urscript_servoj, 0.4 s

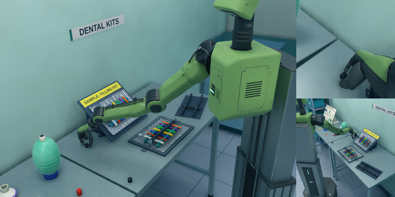R joints 33 25 41 -46 36, 602 -475 19, 0 0 -100, 72 -70 0, 18, tips 15 24 125, 15 69 126, 6 44 74, -10 40 66. Torso joints 847. Base. Camera 547 847 917, -19 -87 -45, -97 23 -4
servoj([0.5833, 0.4368, 0.7167, -0.7969, 0.6208])
rq_move(208)
set_thumb([0.015, 0.024, 0.125])
set_index([0.015, 0.069, 0.126])
set_middle([0.006, 0.044, 0.074])
set_ring([-0.010, 0.040, 0.066])
set_torso([0.847])
set_base([0.000, 0.000, 0.0000])

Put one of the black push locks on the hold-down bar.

rq_move(240)
set_thumb([0.015, 0.033, 0.125])
set_index([0.015, 0.060, 0.126])
set_ring([-0.010, 0.040, 0.067])
